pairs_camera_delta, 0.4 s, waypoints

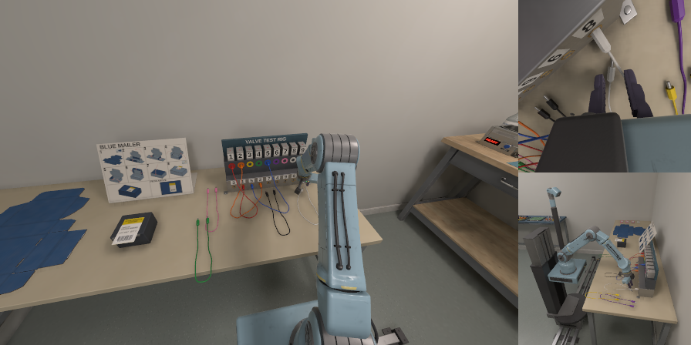R 229 58 930, 10 50 86, 97 13 -19, 26. Base. Camera 672, 0 -79 -61

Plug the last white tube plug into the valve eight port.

position x=-5 y=+12 z=-6 rotation rx=+3.0 ry=+8.2 rz=+6.1 | base forward=+0 left=+0 turn_left=+0.0
